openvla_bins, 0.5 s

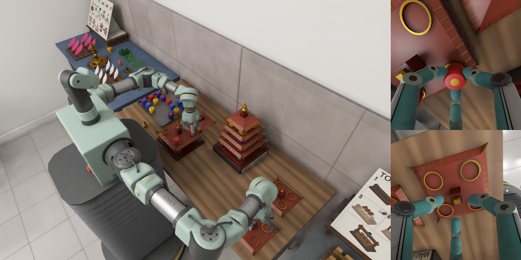R 245 367 1047, 5 68 73, -99 -5 12, 46, tips 0 -31 146, 27 15 146, -26 15 146. L -17 -2 1386, 6 67 74, 80 -47 37, 29, tips 0 22 146, 21 -12 146, -20 -11 146. Base. Camera 1118, -6 -68 -73

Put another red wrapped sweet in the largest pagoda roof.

128 128 128 128 128 128 83 128 128 128 128 128 128 128 128 128 126 118 119 128 128 128 71 128 146 135 149 116 139 106 116 139 128 128 128
